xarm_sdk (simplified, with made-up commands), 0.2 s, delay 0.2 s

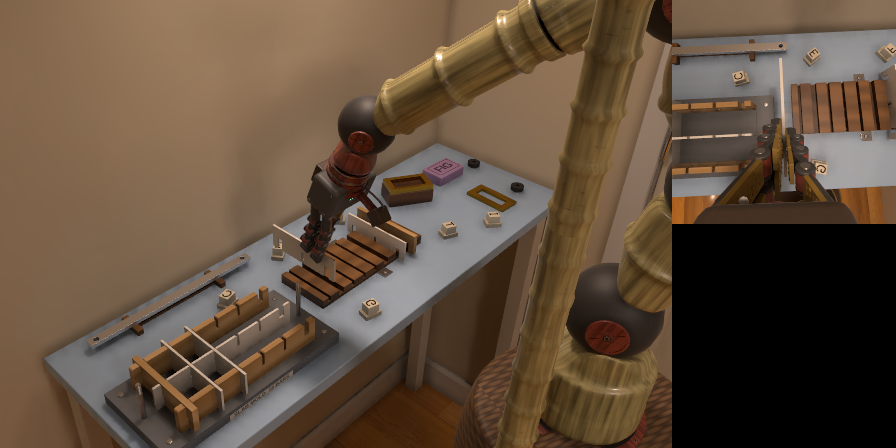R 413 268 154, 35 12 -93, 35 -94 1, 3. Camera -440 662 834, 74 -37 -56, -44 -90 2
arm.set_servo_cartesian([412.7, 267.6, 153.8, 179.1, -21.4, 20.7])
arm.set_gripper_position(20)

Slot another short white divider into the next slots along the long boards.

arm.set_servo_cartesian([360.8, 360.1, 152.2, 179.9, -21.3, 20.7])
arm.set_gripper_position(0)
